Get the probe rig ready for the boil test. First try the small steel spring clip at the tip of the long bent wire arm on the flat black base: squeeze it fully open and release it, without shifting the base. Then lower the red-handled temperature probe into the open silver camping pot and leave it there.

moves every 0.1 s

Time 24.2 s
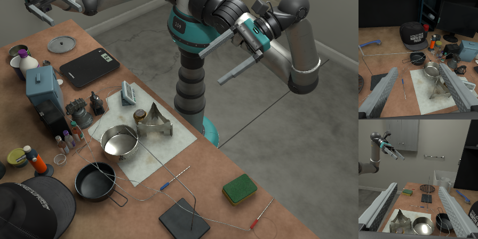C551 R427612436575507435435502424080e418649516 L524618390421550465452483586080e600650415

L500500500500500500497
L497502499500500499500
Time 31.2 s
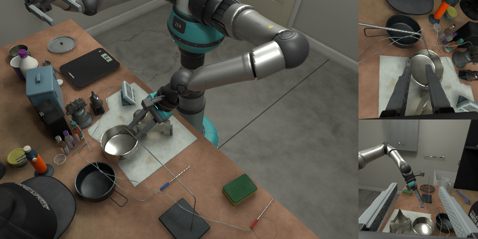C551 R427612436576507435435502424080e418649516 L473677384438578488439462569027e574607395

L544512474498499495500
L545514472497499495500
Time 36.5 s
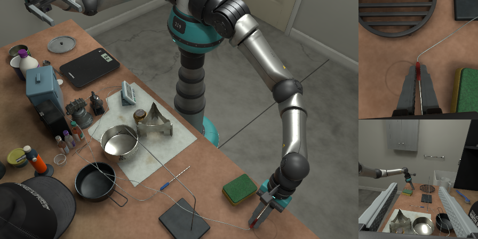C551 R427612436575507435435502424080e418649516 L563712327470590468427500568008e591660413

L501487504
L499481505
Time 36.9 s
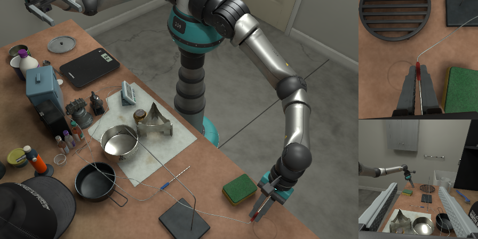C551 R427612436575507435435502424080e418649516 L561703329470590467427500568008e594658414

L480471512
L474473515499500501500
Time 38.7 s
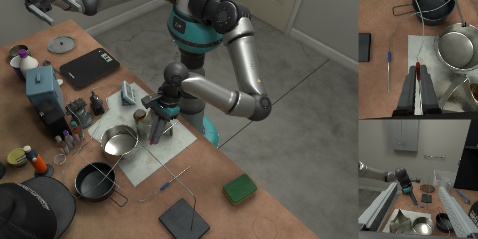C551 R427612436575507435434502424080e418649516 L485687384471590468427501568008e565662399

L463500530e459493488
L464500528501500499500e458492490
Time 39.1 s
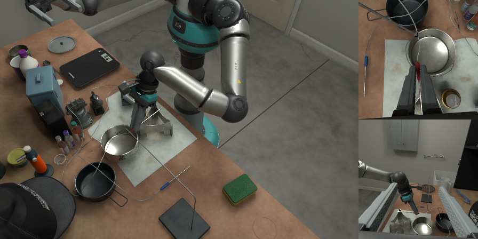C551 R427612436575507435434502424080e418649516 L469687396472591468427501568008e546659394

L464500516e463488498
L464500511e467486498
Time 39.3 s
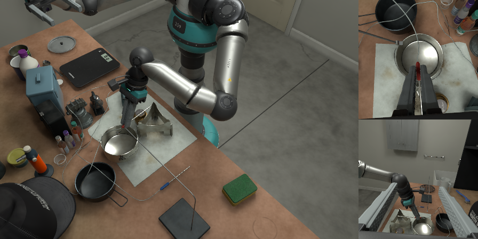C551 R427612436575507435434502424080e418649516 L461688399472591469427501568008e538657394

L465499503499500502500e471487500
L467499495498500503500e477493503
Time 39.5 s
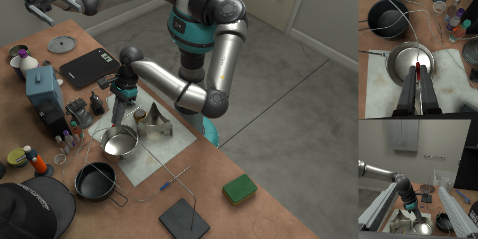C551 R427612436575507435434502424080e418649516 L453687399471590468426500568008e531654394

L470499487496500504500e483497504
L473499481494500506500
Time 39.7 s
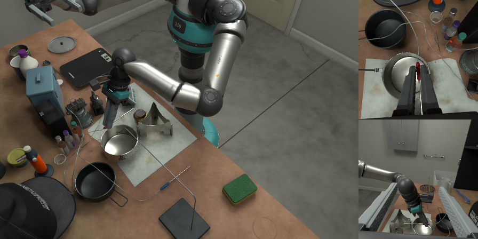C551 R427612436575507435435502424080e418649516 L446687396468588465426500568008e527653395

L477499478492500508500
L481499478490499509500
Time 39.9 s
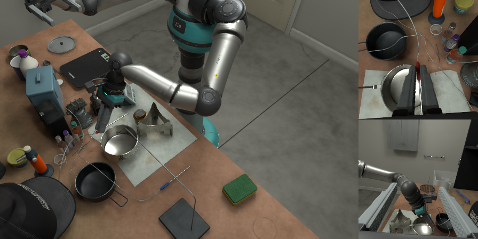C551 R427612436575507435434502424080e418649516 L442687391463583459426500567008e526653395

L486499481490500509500
L489499484491500509500
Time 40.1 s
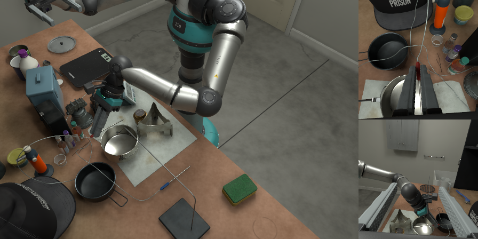C551 R427612436575507435435502424080e418649516 L439687387458577453426500567008e526654395

L493500488493500507500
L496499493495500504500
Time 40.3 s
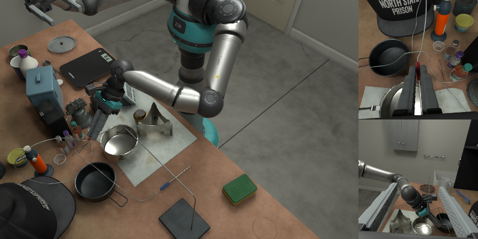C551 R427612436575507435435502424080e418649516 L437687385454573449426500567008e528655395

hold
L500500499
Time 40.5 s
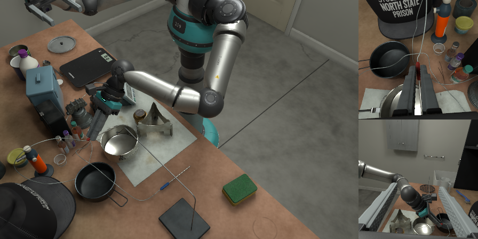C551 R427612436575507435435502424080e418649516 L437687384454572448426500567008e528655395

hold
hold
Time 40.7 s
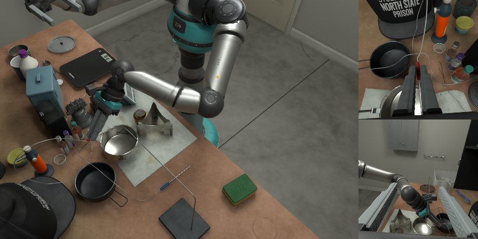C551 R427612436575507435435502424080e418649516 L437687384454572448426500567008e528655395

L502503500499499501500
L505507499497497502500
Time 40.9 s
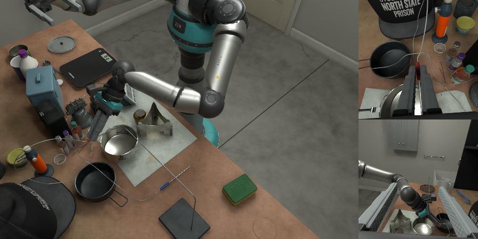C551 R427612436575507435435502424080e418649516 L438688384454571447425501566008e528655395

L509512498495496504500
L512515497494494505500
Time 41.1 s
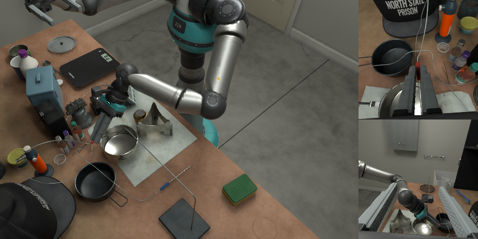C551 R427612436575507435435502424080e418649516 L440691383453567443423501563008e530657396

L513515497495492505500e506498497
L512514497496491503500e499480491
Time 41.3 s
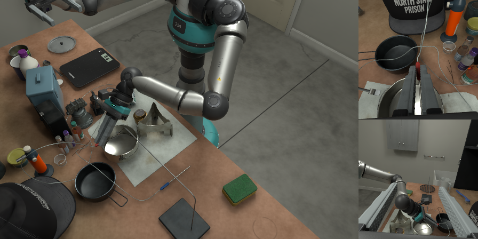C551 R427612436575507435435502424080e418649516 L443694383455563437419500558008e532658396

L512511495497490502500e494481493
L512509495499489500500e494494499
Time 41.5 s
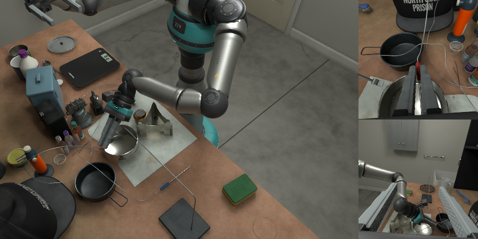C551 R427612436575507435435502424080e418649516 L446696382459562433414500552008e531653394

L512509496501489499500e493500502
L511509496501489499500e492497501
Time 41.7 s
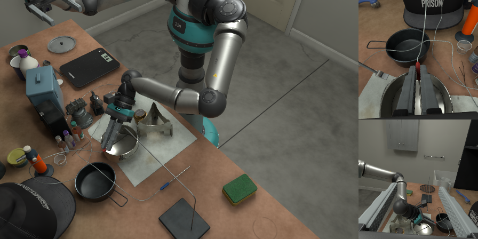C551 R427612436575507435435502424080e418649516 L448698381466563430410500544008e529653394

L510508497501489500500e491496501
L510508497501490500500e492496501
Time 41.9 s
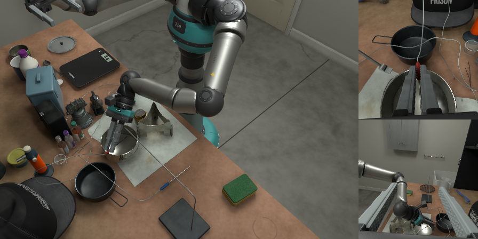C551 R427612436575507435435502424080e418649516 L450700380471563428407500537008e527653394

L508506497501492499500e493495500
L506506498501495499500e495496500
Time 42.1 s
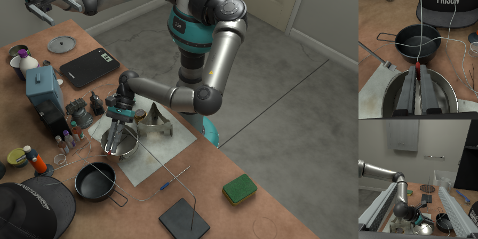C551 R427612436575507435435502424080e418649516 L451700380475563427405500532008e526651394

hold
L503505499500499499500
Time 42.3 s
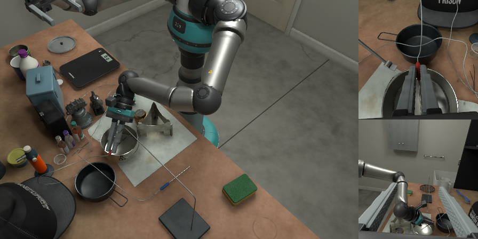C551 R427612436575507435435502424080e418649516 L451700380475563427405499531008e525650394

hold
hold
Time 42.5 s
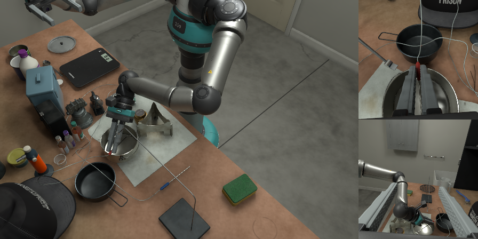C551 R427612436575507435435502424080e418649516 L452700380476563426405500531008e525651394

L502505499
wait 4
L502504499501500499515
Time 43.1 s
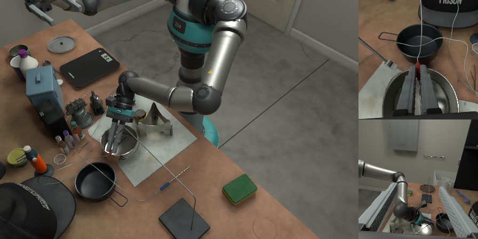C551 R427612436575507435435502424080e418649516 L452700380476563426405500531009e525651394

L502504499501500499512e499495499
L500500499e498492498
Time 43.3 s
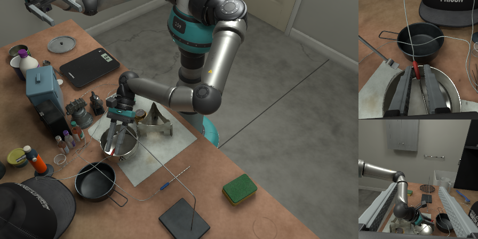C551 R428612436575507435435502424080e418649516 L452701380476564427405500531020e525650394

L499499500e497492498
L500498501e497493499
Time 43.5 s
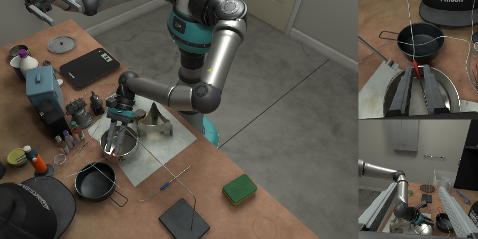C551 R427612436575507435435502424080e418649516 L452701380476564427405500531020e525648394

L500496503e497492499
L502492508e496488498
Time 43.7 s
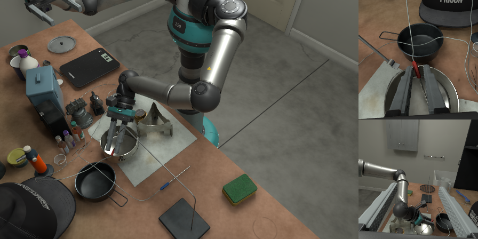C551 R427612436575507435435502424080e418649516 L452700381476564427405500531020e524646393

L504488513e494485498
L506484517e493480498
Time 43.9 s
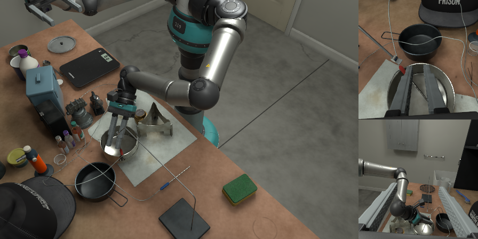C551 R427612436575507435435502424080e418649516 L453697384476564427405500531020e523643393

L507480520e489476500
L507476522e488473501
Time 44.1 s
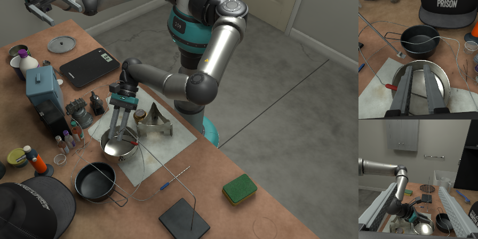C551 R427612436575507435435502424080e418649516 L455692389476564427405500531020e521638393

L507473523e488470502
L507472522e487467503
